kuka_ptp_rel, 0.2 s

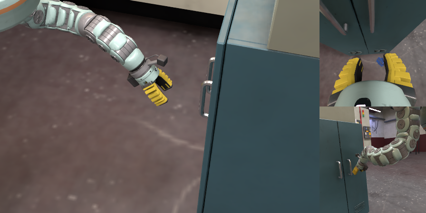R joints 59 1 -29 28 -40 -22 -39, 548 -298 651, 44 -50 -74, -68 -73 9, 48. Torso joints 414. Camera 0 -1191 1762, 34 57 -75, 86 -51 1

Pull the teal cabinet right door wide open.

PTP_REL {A1 4.81, A2 0.58, A3 -0.70, A4 -2.89, A5 -2.13, A6 3.86, A7 8.72}
GRIP(45.9)
